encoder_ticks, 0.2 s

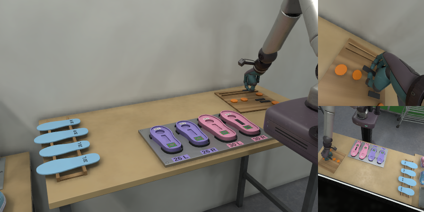R joints 22 52 3 92 -25 -1 20, 625 -180 48, -1 0 -100, 96 -28 -1, 4, tips 18 32 107, 19 59 108, 6 44 67, -10 40 59, -21 39 54. Torso joints 750. Base. Camera -457 739 555, 85 -35 -40, -38 -92 -1
2293,2639,2077,3100,1765,2034,2281,4,18,32,107,19,59,108,6,44,67,-10,40,59,-21,39,54,750,0,0,2048

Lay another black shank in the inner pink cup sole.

2408,2607,2233,3198,1644,2002,2173,0,18,35,104,19,55,106,6,43,65,-10,41,58,-21,40,53,750,0,0,2048
